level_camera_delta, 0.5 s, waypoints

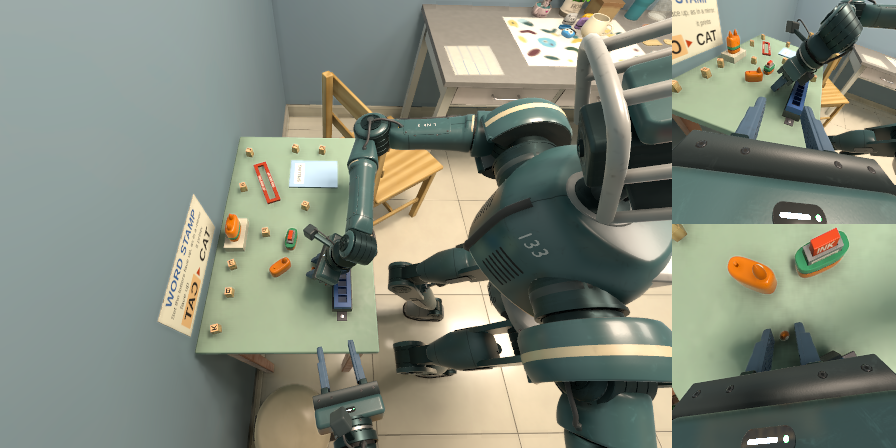R -37 729 293, -46 88 14, 29 0 96, 30. L 18 617 80, -20 28 94, 98 -1 21, 49. Base. Camera 744, 2 86 50, 100 -3 0

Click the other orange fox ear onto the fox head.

R500500500500502500470 L500500500501500501500 B500500500
